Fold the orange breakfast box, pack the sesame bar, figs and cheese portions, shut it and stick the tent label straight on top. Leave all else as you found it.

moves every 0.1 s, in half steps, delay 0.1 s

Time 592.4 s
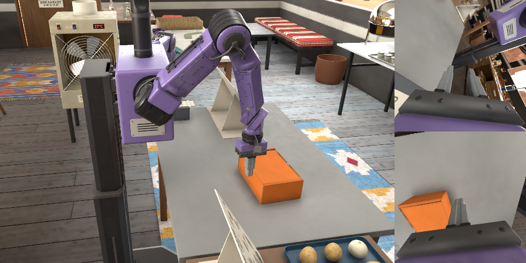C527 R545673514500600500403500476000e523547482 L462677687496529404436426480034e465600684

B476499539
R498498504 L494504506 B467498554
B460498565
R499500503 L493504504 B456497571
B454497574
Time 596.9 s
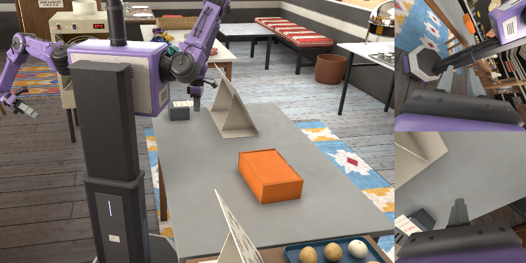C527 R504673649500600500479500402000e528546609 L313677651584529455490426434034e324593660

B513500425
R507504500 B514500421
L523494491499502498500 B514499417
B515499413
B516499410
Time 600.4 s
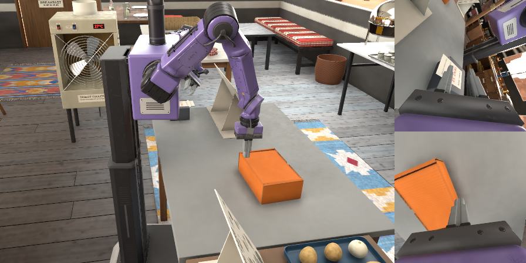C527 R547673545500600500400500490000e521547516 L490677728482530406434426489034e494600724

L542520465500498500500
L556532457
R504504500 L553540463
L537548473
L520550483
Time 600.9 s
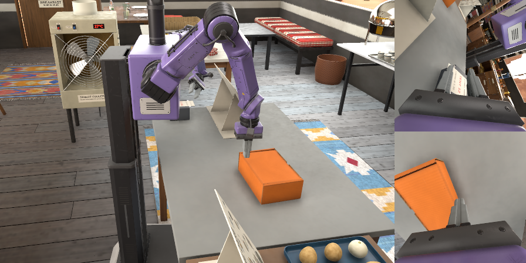C527 R547673545500600500401500490000e521547516 L498682720483529406434426489034e499601722

R503502501 L505546492
L495538499
L484526500
L476514498
L481500500
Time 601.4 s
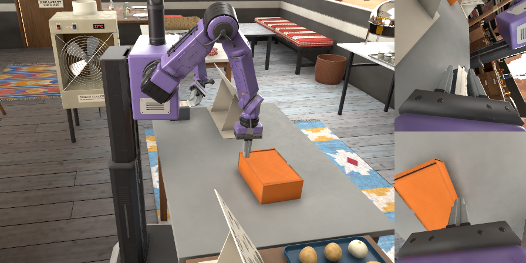C527 R547673545500600500401500490000e521547516 L497689718483529406434426489034e499606722

L491490501500500500482
L499484503
L494484501499500503482
L494488501499500503500
L494496501
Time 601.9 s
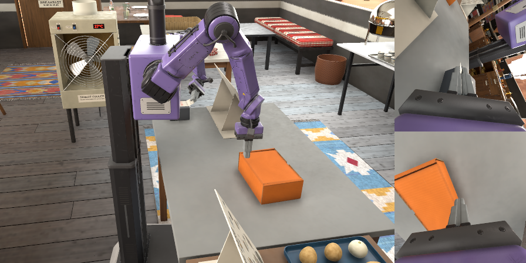C527 R547673545500600500400500490000e521547516 L496685718483529406434426489001e499601722

L499502503
L501502502
L501492502
L496478500
L487462498
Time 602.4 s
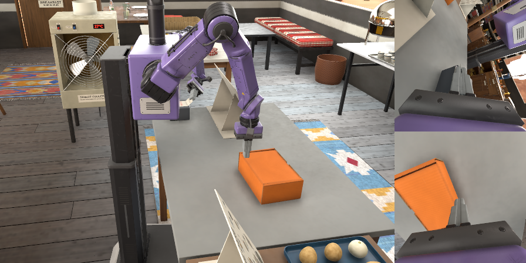C527 R547673545500600500401500490000e521547516 L494683717483529406434426488000e499599722

L480452498
L475442497
L475438497
L477434497
L480438498
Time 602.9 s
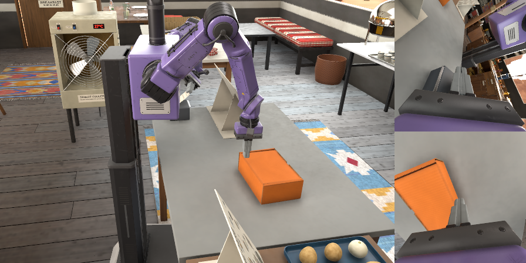C527 R547673545500600500401500490000e521547516 L489671716484530406434426488000e502586719

L488458500
L496482500
hold
hold
hold
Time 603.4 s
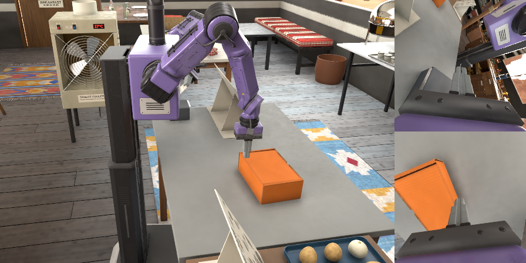C527 R547673545500600500401500490000e521547516 L487664716483530406434426488000e504582717

hold
hold
hold
hold
L505504501
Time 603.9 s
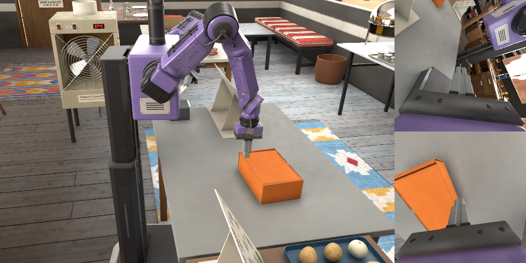C527 R547673545500600500401500490000e521547516 L487664716483529406434426488000e504582718

hold
hold
L503502501
hold
hold
L511486456
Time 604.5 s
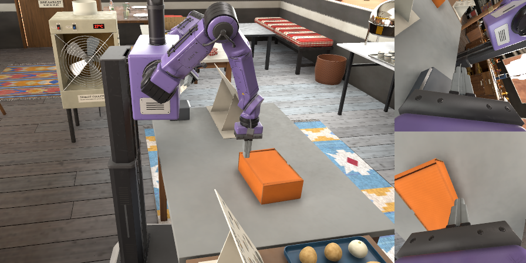C527 R547673545500600500401500490000e521547516 L487664716483529406434426488000e504582717

L521468410e550438447
L525454375500498500500e560420426
L527450367
L525450368
L527452371500498500500
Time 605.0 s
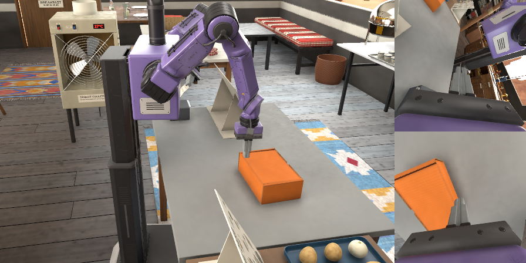C527 R547673545500600500401500490000e521547516 L491656694484530406434426488000e515567703

L534450379
L546448383497498499500e503424416
L566446392496500498500e491424419
L580444400497500495500e475426424
L592442409497500495500e461428432
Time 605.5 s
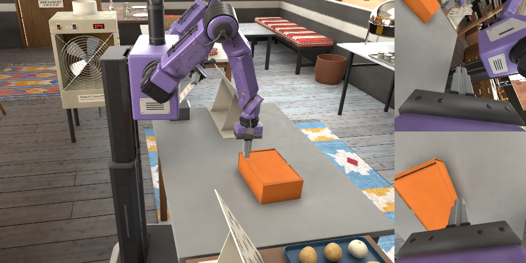C527 R547673545500600500401500490000e521547516 L500644668485529406433426488000e515551685

L595440414497500495500e454434439
L599440417495500496500e447440448
L598442415495500496500e447448455
L598450410497500495500e456460461
L593460406497500495500e467468464
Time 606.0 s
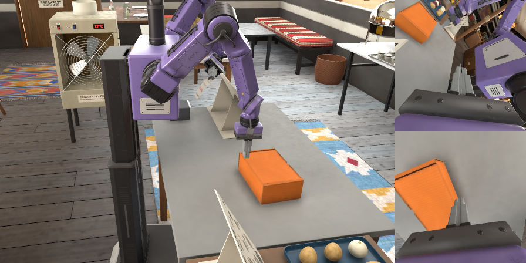C527 R547673545500600500401500490000e521547516 L521630648485528405430429490000e508540674

L588480398e485480460
L581498390501498497500e499490456
L578514382502498499500e512496451
L576520379504498500500e517502447
L575524377e521506445
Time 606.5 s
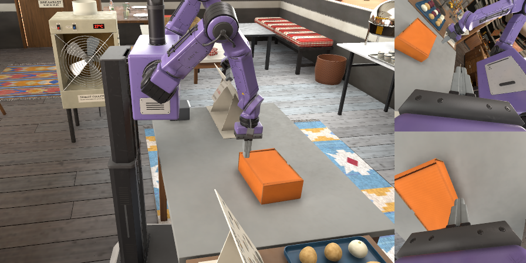C527 R547673545500600500401500490000e521547516 L539627624485528405429430491000e512541665

L574524378e521510443
L574526378502498499500e523512442
L574528378504498500500e522516440
L571536382e525524441
L568548384501496502500e529536440
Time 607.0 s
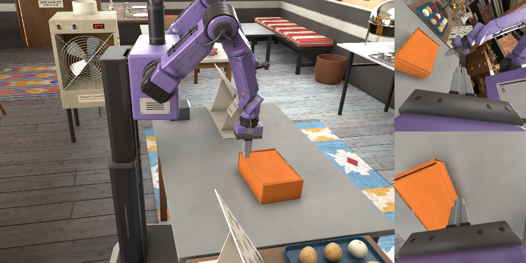C527 R547673545500600500401500490000e521547516 L554633597484531406429431489000e522548653

L565566391499492503500e536548443
L563578396499490505500e539558444
L559584404499490505500e536564452
L554582409499490505500e535568469
L548574417499492505500e530564484
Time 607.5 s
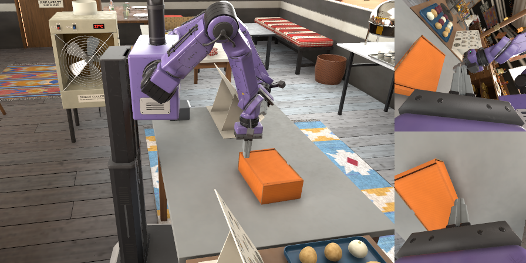C527 R547673545500600500401500490000e521547516 L567648573487530406432428486000e534566642

L544564426499492505500e525556494
L538552439e516544492
L533542450499494503500e510532494
L525526468
hold
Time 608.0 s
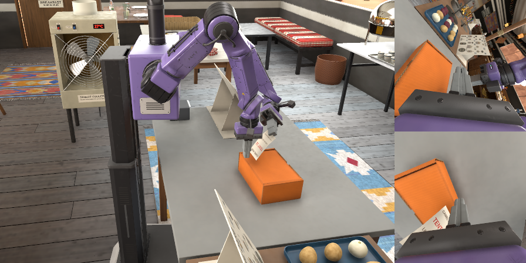C527 R547673545500600500401500490000e521547516 L574660559490529405435426484000e539581640

hold
hold
L504504500500498500500
L506504499
L506504499
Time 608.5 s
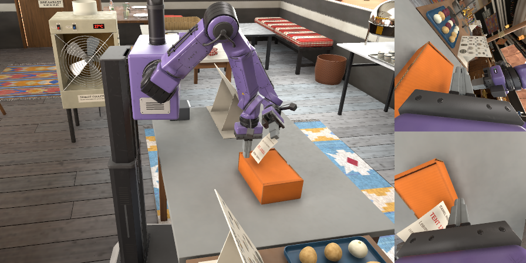C527 R547673545500600500401500490000e521547516 L575660558491530405435426483000e539581640

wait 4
L506504499
L508504498
hold
hold
hold
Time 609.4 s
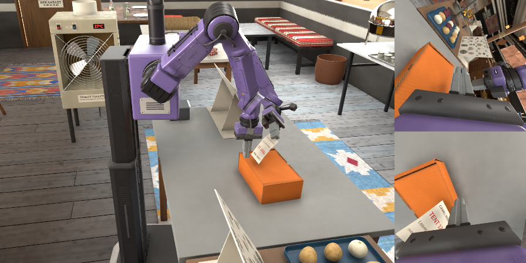C527 R547673545500600500401500490000e521547516 L575660558491530405435426483000e539581639

R515502514 L504526500
R528502527 L503548498
R539502537 L503552498
R543504540 L509540499
R543504540 L518534503
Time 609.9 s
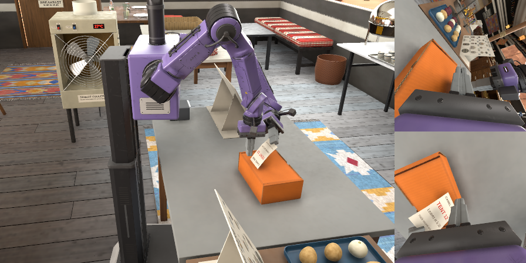C527 R552673550500600500401500490000e524549518 L575667558491529405435426483000e541587639

R541508536 L526536505
R540526527 L529542506
R539548518 L531544505
R532560511 L531546505
R525556506 L530546503
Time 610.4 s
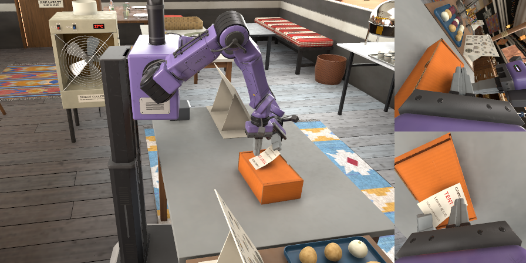C527 R560679556499600500401499490000e531557523 L580675559491530405435426483000e542598639

R516548504 L525540503
R508542502 L517532501
R504536502 L512520500
R504532502
R505522501
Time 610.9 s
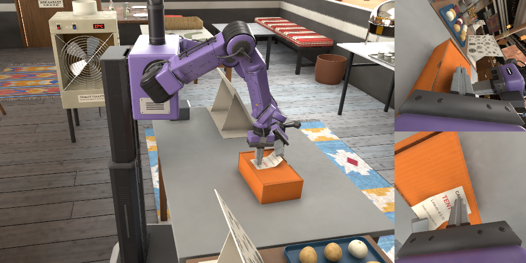C527 R561688556500600500401500490000e535563526 L583681560491530405435426483000e541605639

L509506499500500500516
Le499468494
L509508499
hold
L512506500
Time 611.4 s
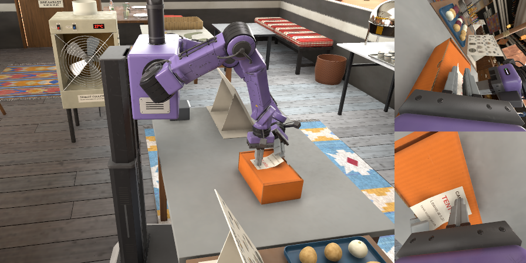C527 R561688556500600500401500490000e536563527 L582681560491530405435426483016e541605638

L524504502
L539500507
L550494514
L548490525
L526482547
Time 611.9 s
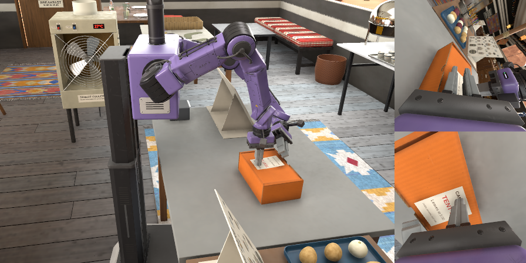C527 R561688556500600500401500490000e536563527 L588679562491530405435426483016e541608639

L502478569
L485474584
L479474590e505402555
L479476590e498408550
L481478584
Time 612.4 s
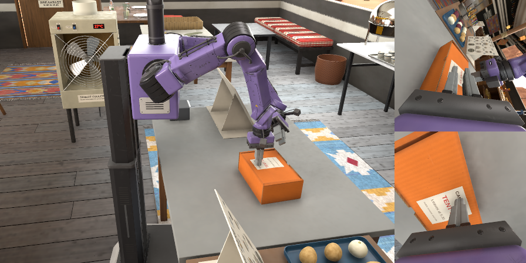C527 R561688556500600500401500490000e536563526 L585673580492530405435426483016e543594650

L489486558
L496494528
hold
hold
hold
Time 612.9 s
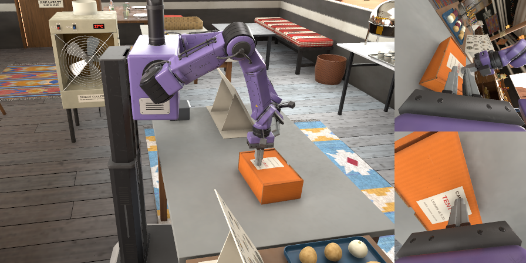C527 R561688556500600500401500490000e535563526 L582670587491530405435426483016e543589654

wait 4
L509508499
L511508498
hold
L509506499
hold
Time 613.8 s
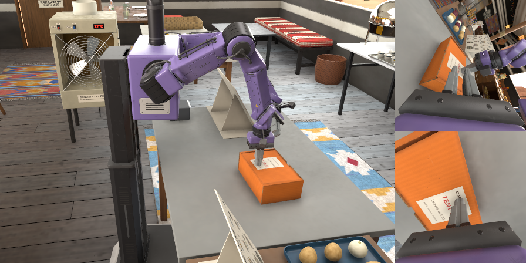C527 R561688556500600500401500490000e535563526 L583670587491530405435426483016e543590654

hold
R503502501 L501490509498500501524
R510492501 L494474518498500501540
R541490510 L488462526500500500540
R570496519 L483460526500500500538
R565512519 L482460528
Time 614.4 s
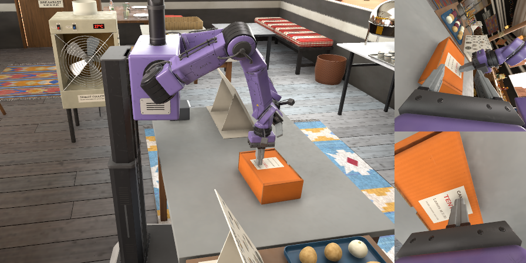C527 R565687557500600500401500490000e536565525 L581665591491529405435426483091e541582657

R539524511 L486462527
R515524505 L486462527e474430516
R505512501 L485462525
R505500501 L491476517
R511490503 L501492509
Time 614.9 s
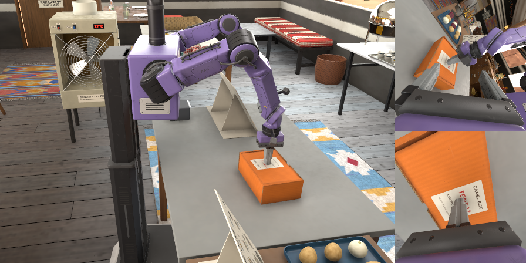C527 R571689559500600500401500490000e538568526 L576655596492529405435426483094e538572661

R541490510
R569496517
R563514516
R536526509
R514524503
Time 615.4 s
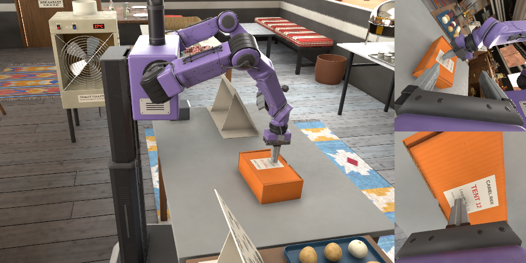C527 R580688561499600500400499490000e540573527 L576655597491529405435426483094e538572661

R505512501
R505500501
R505490501
R504488500
R503492501 L504502500
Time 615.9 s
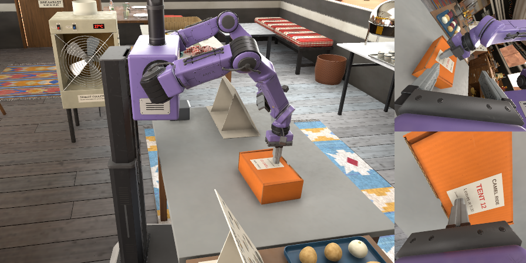C527 R580688561500600500401500490000e540572527 L576655597491529405435426483094e538572661

hold
hold
hold
hold
hold
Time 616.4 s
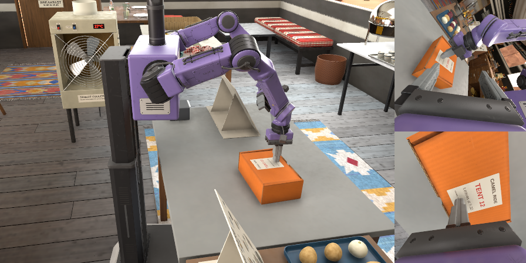C527 R580687561500600500401500490000e540572526 L576655597491529405435426483094e538572661

L503502501
hold
hold
hold
R502464492
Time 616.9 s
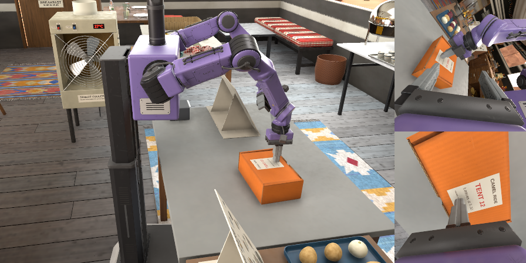C527 R580687561500600500401500490000e540572526 L575655597491529405435426483094e538572661

R501426478500500500540e457424460
R495406449500500500540
R487418421500500500540
R484428400501500502540
R482432394501500502540
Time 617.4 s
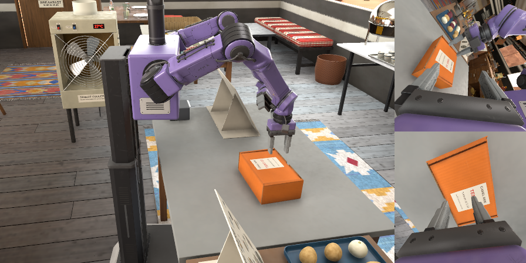C527 R578670549501600500400501490080e531560514 L575655597491529405435426483094e538572661

R482432394499500503514 L504504500
R485438402
R489458432
hold
R502498492
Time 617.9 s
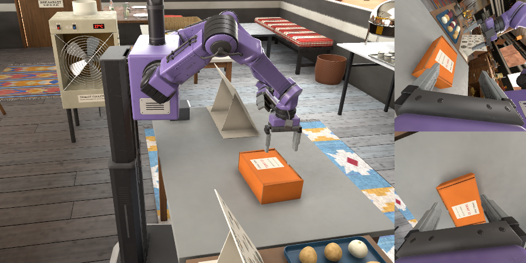C527 R574658530500600500400500490094e519553500 L575654597491529405435426483094e538572661

hold
hold
hold
hold
hold
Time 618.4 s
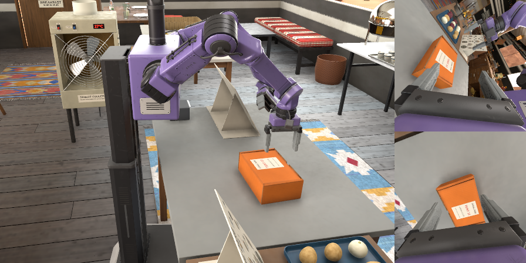C527 R574658530500600500400500490094e519553501 L575655597491529405435426483094e538572661

hold
hold
R506502499
hold
hold
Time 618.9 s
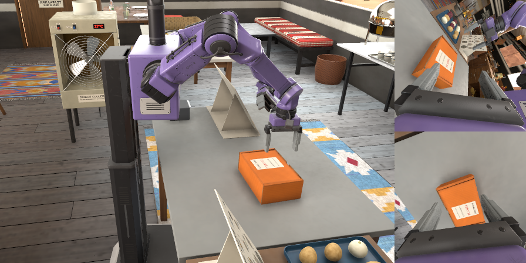C527 R574658530500600500400500490094e519553501 L575655597491529405435426483094e538572661

R504504500
hold
hold
hold
hold
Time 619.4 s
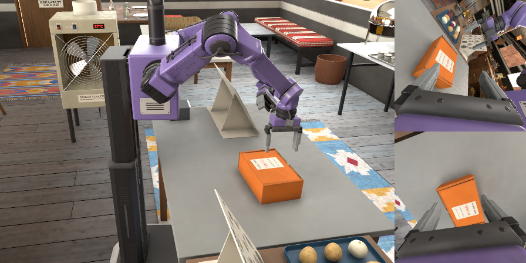C527 R574658530500600500400500490094e519553500 L575655597491529405435426483094e538572661

hold
hold
hold
hold
hold
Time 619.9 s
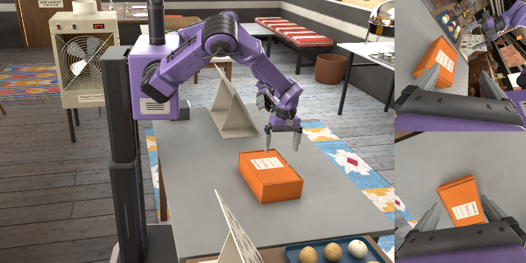C527 R574658530500600500400500490094e519553500 L575655597491529405435426483094e538572661

done
